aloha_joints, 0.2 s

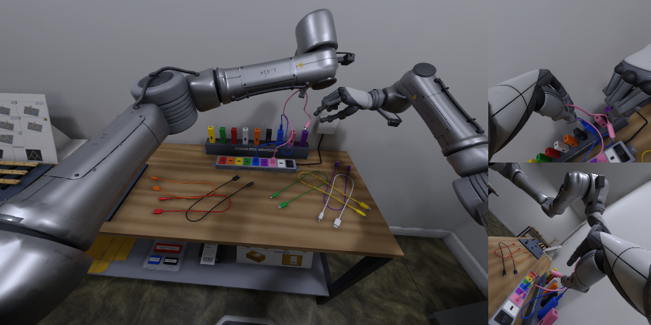R joints 59 52 -25 67 139 -80 -78, 718 -220 259, 15 71 -69, -16 71 69, 13, tips 15 30 134, 16 72 136, 7 47 80, -11 43 71. L joints 96 17 -66 77 47 -83 74, 758 -144 319, 20 -2 -98, -97 9 -21, 0, tips 19 -47 122, 20 -57 124, 7 -49 68, -11 -47 60. Torso joints 652. Base. Head 4 42. Camera 141 4 556, 73 6 -68, 7 -100 0
[1.673, 0.297, -1.146, 1.340, 0.816, -1.457, 1.285, 0.00, 0.019, -0.047, 0.122, 0.020, -0.057, 0.124, 0.007, -0.049, 0.068, -0.011, -0.047, 0.060, 1.032, 0.904, -0.428, 1.165, 2.428, -1.391, -1.354, 0.12, 0.015, 0.030, 0.134, 0.016, 0.072, 0.136, 0.007, 0.047, 0.080, -0.011, 0.043, 0.071, 0.652, 0.000, 0.000, 0.000, 0.074, 0.737]

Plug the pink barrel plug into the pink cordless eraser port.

[1.673, 0.297, -1.146, 1.340, 0.817, -1.458, 1.285, 0.00, 0.020, -0.057, 0.118, 0.022, -0.046, 0.118, 0.007, -0.049, 0.068, -0.011, -0.047, 0.060, 1.031, 0.869, -0.429, 1.140, 2.425, -1.388, -1.356, 0.13, 0.015, 0.030, 0.134, 0.017, 0.072, 0.136, 0.007, 0.047, 0.080, -0.011, 0.044, 0.072, 0.652, 0.000, 0.000, 0.000, 0.073, 0.737]
